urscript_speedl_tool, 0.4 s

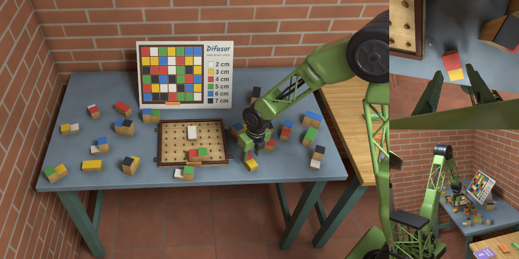R 221 1023 766, 0 100 0, 88 0 48, 50. Base. Camera 1074, 0 75 66, 100 -1 0

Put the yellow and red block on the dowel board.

speedl(in_tool([-0.004, 0.000, 0.094, 0.00, 0.00, 0.02]), a=5)
rq_move(131)
set_base([0.000, 0.000, 0.000])
